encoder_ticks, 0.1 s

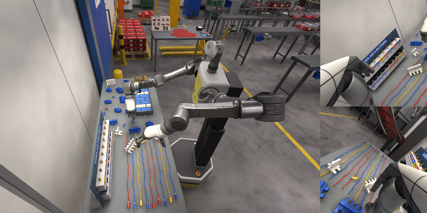R joints 62 7 -42 83 76 -84 -35, 589 165 177, 0 0 -100, -29 96 0, 17, tips 15 27 134, 16 74 135, 7 48 80, -11 43 72. L joints 49 140 -54 132 114 -36 15, 405 540 403, 0 0 -100, -100 0 0, 104, tips 9 10 133, 25 -112 135, 6 -113 135, -11 -113 131. Torso joints 817. Base. Camera 364 990 1066, 2 -74 -68, -100 -8 5
2757,2133,1566,2995,2908,1087,1648,17,15,27,134,16,74,135,7,48,80,-11,43,72,2602,3643,1436,3552,3341,1640,2223,104,9,10,133,25,-112,135,6,-113,135,-11,-113,131,817,0,0,2048

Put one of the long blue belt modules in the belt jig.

2750,2131,1560,2988,2903,1095,1640,17,14,27,134,16,74,136,7,47,80,-11,43,71,2602,3643,1436,3552,3341,1640,2223,104,9,10,133,25,-112,135,6,-113,135,-11,-113,131,817,0,0,2048
